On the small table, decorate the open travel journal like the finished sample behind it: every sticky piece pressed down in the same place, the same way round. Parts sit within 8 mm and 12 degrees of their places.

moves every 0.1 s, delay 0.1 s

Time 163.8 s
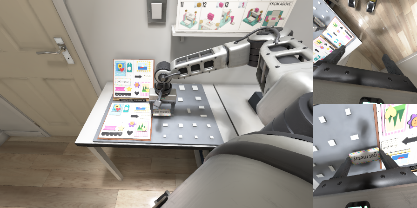C546 R506610343500600500400500504083e575529332 L429516286500600500418500443110e406473219 E465546

R451500492e454498512
R451500493e455502508
R451500492e454504505 Le500500500
R452500492
R452500493
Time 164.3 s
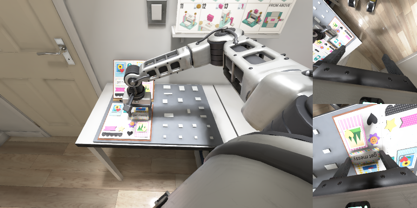C546 R480610339501600500400501504083e550530338 L429516286500600500418500443110e406472219 E465546

R451499493
R453501492
R460502493
R470503495
R484502497
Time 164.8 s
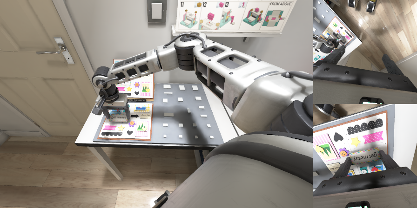C546 R457610336501600500400501504083e527533335 L429516286500600500418500443110e406473219 E465546

R494501499
hold
hold
R501504500
R501508500
R500509501
